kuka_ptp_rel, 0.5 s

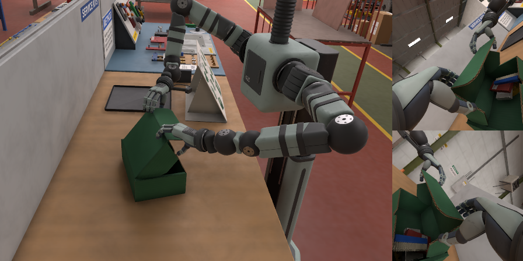R joints 124 23 11 123 -51 22 -81, 476 -24 191, 35 50 -79, 48 63 61, 66, tips 16 0 104, 18 80 105, 4 79 105, -10 79 102. L joints 107 81 50 125 -4 -3 -101, 468 183 188, 41 -46 -79, -55 57 -61, 65, tips 16 -1 105, 18 -81 105, 3 -78 105, -11 -78 102. Torso joints 785. Base. Camera 697 1050 747, -29 -82 -49, -95 30 7

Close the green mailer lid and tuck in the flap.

R: PTP_REL {A1 15.79, A2 -15.11, A3 2.69, A4 0.91, A5 25.91, A6 -2.38, A7 34.69}
R: GRIP(63.9)
R: SET_thumb({thumb_x -3.3, thumb_y -0.4, thumb_z 0.2})
R: SET_index({index_x 0.0, index_y -1.8, index_z -0.3})
L: PTP_REL {A1 9.20, A2 -8.61, A3 8.65, A4 2.99, A5 31.07, A6 10.52, A7 21.79}
L: GRIP(62.6)
L: SET_thumb({thumb_x -3.0, thumb_y 0.5, thumb_z 0.1})
L: SET_index({index_x 0.1, index_y 1.7, index_z 0.3})
SET_torso({t1 1.6})
